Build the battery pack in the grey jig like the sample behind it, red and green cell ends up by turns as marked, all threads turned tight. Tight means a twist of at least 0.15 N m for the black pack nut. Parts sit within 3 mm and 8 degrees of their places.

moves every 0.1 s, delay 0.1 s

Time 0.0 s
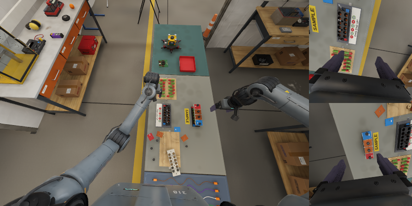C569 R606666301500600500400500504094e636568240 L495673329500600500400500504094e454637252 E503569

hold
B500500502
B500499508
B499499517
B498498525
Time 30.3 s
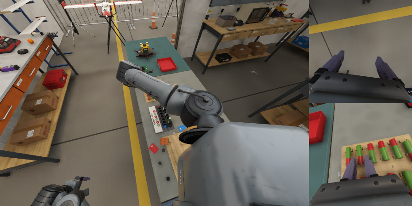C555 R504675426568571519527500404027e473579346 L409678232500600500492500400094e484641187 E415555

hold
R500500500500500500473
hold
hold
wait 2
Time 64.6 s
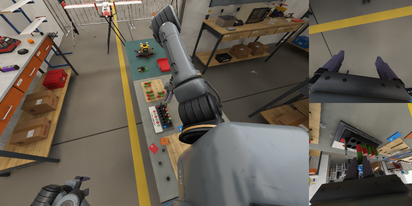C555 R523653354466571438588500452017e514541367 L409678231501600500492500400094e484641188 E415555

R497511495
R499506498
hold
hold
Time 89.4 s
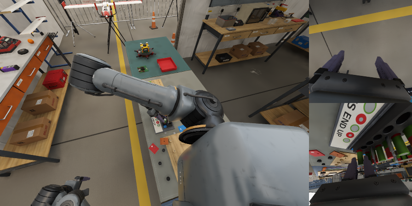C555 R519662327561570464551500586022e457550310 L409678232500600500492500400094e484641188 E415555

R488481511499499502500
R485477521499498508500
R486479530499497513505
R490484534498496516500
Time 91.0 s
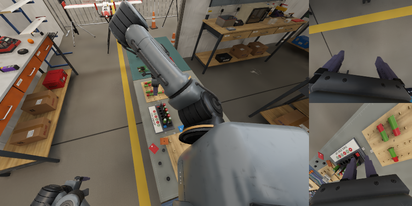C555 R503651379493595470509531595027e488534350 L409677231500600500492500400094e484641187 E415555

R493506533504494517500
R492507533504495517500
R492508534504495517500
R493509534505495517500
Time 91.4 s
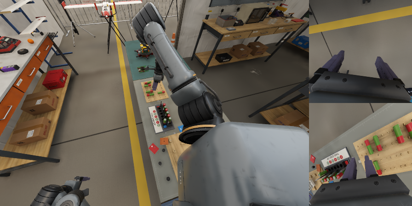C555 R500654394471592473493526596027e503539363 L409677232500600500492500400094e484641187 E415555

R493510534506495518500
R492512534506496518500
R492514534506496517500
R493515533506496516500
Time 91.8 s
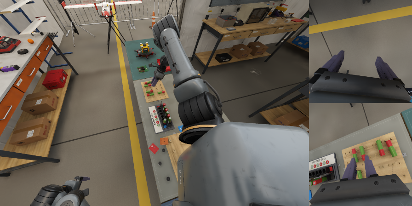C555 R497659409449583477480515597027e521552372 L409677232500600500492500400094e484641187 E415555

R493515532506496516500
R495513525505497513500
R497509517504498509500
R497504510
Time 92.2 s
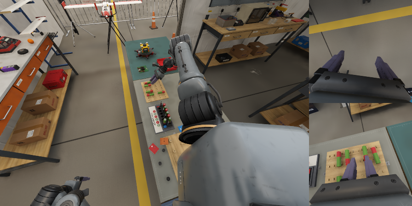C555 R494665421434573480473502596027e537569376 L409677232501600500492500400094e484641187 E415555

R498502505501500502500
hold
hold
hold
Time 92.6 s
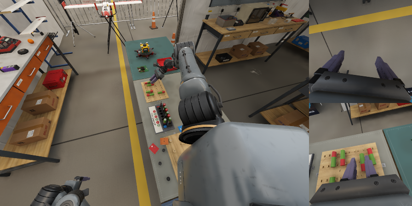C555 R494666423432571480472500596027e539571376 L409677232500600500492500400094e484641187 E415555

hold
hold
R506497503
R512495505
R515499505
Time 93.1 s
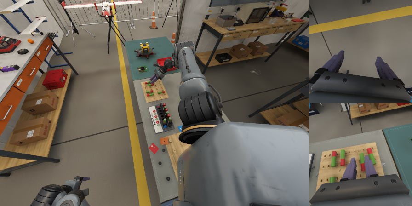C555 R495665424432571480472500596027e540572376 L409677232500600500492500400094e484641187 E415555

R515503505
R511504503
R505502502
hold
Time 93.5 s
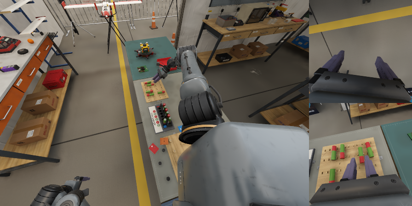C555 R501666425432571480472500596027e544576376 L409677232500600500492500400094e484641187 E415555

hold
hold
hold
hold
R496511499500501500500
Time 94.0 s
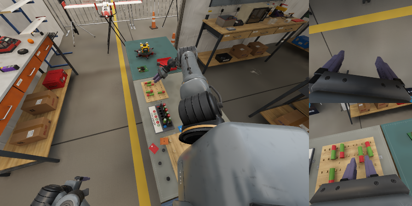C555 R501666426432571480472500596027e544577376 L409677232500600500492500400094e484641187 E415555

R492520498
R491521497
R493516498
R496509499
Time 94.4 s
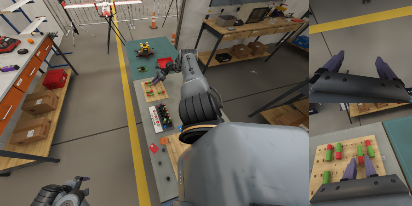C555 R497674425432571481473500596027e545580375 L409677231500600500492500400094e484641188 E415555

hold
hold
R500500500501500500473
R500500500
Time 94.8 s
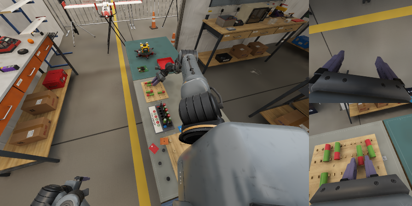C555 R497675424432571481473500596027e545580375 L409677232500600500492500400094e484641187 E415555

R500500501500500500500
hold
R500500500
hold
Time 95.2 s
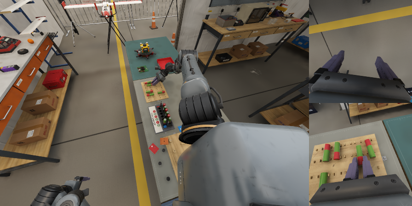C555 R497675425432571481473500596017e545580375 L409677232500600500492500400094e484641187 E415555

hold
hold
R500487500
R501474497500500498500
R502470487498501493500
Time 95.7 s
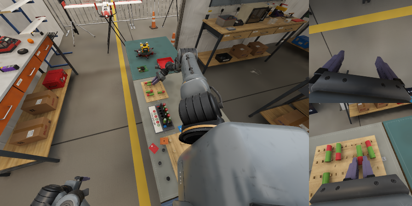C555 R497671424432571482473500596017e544578376 L409677231500600500492500400094e484641188 E415555

R503473475497502488500
R504480467497502484500
R505487464496503482500e449452484
R506491464496503482500
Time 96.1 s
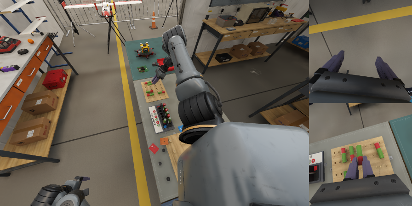C555 R497659413449584481479509597017e517550373 L405676234500600500492500400094e481640189 E415555

R507492464497503482500
R508492464498503481500
R507493463498504481500
R506494463497504482500
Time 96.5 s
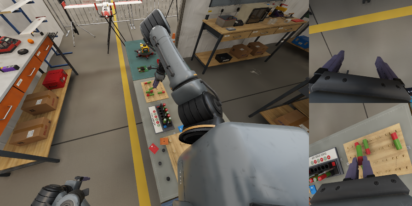C555 R502656396473594481488516598017e498539360 L409678232500600500492500400094e484641187 E415555

R507494464497504482500
R507493465498504482500
R507493464499504482500
R507494464500503481500
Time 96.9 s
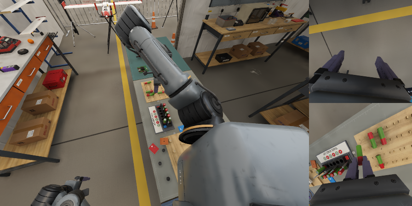C555 R505653380497598480499520598017e481535344 L409678232500600500492500400094e484641187 E415555

R507495465500503481500e470497459
R506495465500504482500e474499460
R506494465500505482500
R506494465501504482500
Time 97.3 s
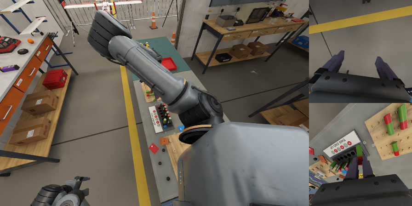C555 R508651365523595480511518598017e468535325 L409677232500600500492500400094e484641187 E415555

R506495465501504482500
R506496465501504482500
R507496466502503482500
R506496466502503482500
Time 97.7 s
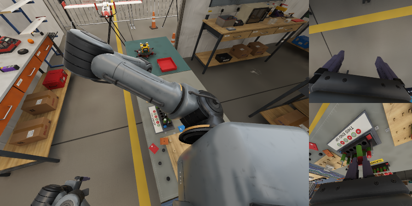C555 R511649349547586481520511597017e460539306 L409678232500600500492500400094e484641188 E415555

R506499466503503483500e493508466
R508505467503503484500
R510510470502503486500
R510515481501502491500
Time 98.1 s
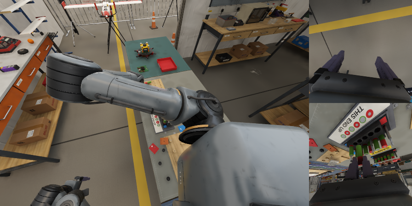C555 R515651335566573481526501597017e457544293 L409677232500600500492500400094e484641187 E415555

R509517492
R506512498
R503506499500500500500
hold
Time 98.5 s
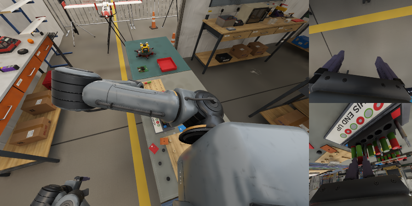C555 R517656332568571481527500596017e455549294 L409677232500600500492500400094e484641187 E415555

hold
hold
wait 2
R500503500
R499507501
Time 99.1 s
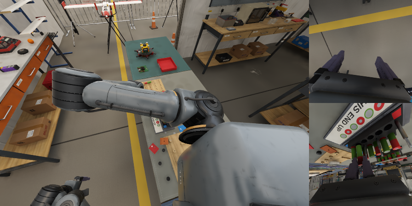C555 R517657332568571481527500596017e455549294 L409677232500600500492500400094e484641187 E415555

R499511501
R500512500
R500508500
hold
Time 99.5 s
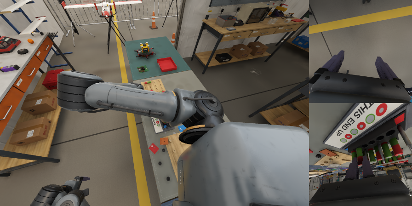C555 R517661332568571481527500596017e454553296 L409677232500600500492500400094e484641187 E415555

hold
hold
R500500500500500501510
R500500500500500501505
R500500500500500500500
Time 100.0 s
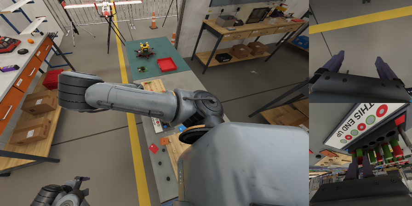C555 R517661332568571481527500596017e454553296 L409677232500600500492500400094e484641187 E415555

hold
hold
hold
hold
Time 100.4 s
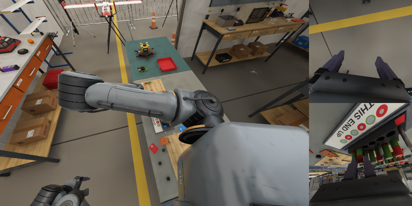C555 R517661332568571481527500596022e454553296 L409677232500600500492500400094e484641187 E415555

hold
R496494501
R490485504
R486483513499499504500
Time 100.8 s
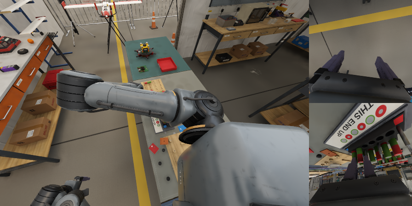C555 R515658333568571481527500596022e455550295 L409677232500600500492500400094e484641187 E415555

R485487525497498510500
R488494534496497514505e507485529
R492502537496497516500e508490537
R494506536496496517500e510494540
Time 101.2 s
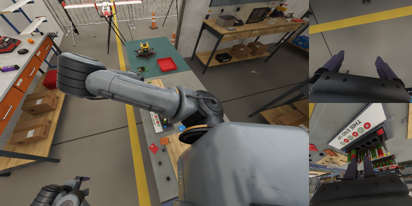C555 R510655346554582480522510597022e458544306 L409677232500600500492500400094e484641188 E415555

R494507536497496517500
R494507536497496517500
R494507536497496517500
R494506537498496517500
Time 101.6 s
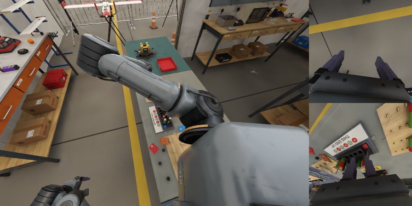C555 R507658362532592478512519597027e464543324 L409677232500600500492500400094e484641187 E415555

R494505537498496517500
R493505536498495517500
R493506536499495517500
R494505536499496518500e534500540
